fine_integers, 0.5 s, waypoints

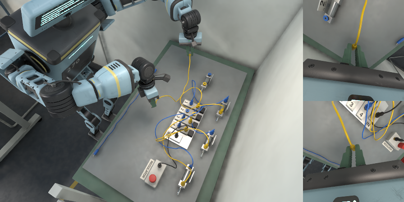R 574 -39 176, 24 -7 -97, 75 -62 23, 11. L 594 341 171, 14 3 -99, -92 -37 -14, 11. Base. Camera 798 -427 939, -27 44 -86, 87 49 -1
57362,-3929,17640,26649,12802,2826,1071,59394,34068,17076,-25084,17062,-1464,1138,0,0,0

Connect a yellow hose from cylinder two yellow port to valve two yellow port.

64943,2338,16442,29531,8382,9661,36,65863,31271,16045,-28594,15031,-8681,39,12,22,2
